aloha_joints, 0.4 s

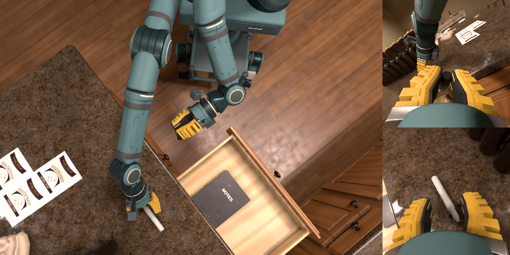R joints -1 69 -21 41 35 35 128, 861 -207 973, 63 27 -73, 39 -92 0, 47. L joints -67 77 -64 114 160 77 9, 599 -130 1039, 67 -73 -13, -62 -45 -64, 12. Torso joints 111. Camera 694 -86 1972, -11 -1 -99, -12 99 0
[-1.177, 1.349, -1.116, 1.995, 2.793, 1.352, 0.154, 0.14, -0.017, 1.198, -0.368, 0.710, 0.610, 0.619, 2.232, 0.54, 0.111]

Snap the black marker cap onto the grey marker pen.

[-1.177, 1.348, -1.116, 1.995, 2.792, 1.351, 0.154, 0.07, 0.012, 1.316, -0.379, 0.556, 0.604, 0.649, 2.269, 0.48, 0.111]
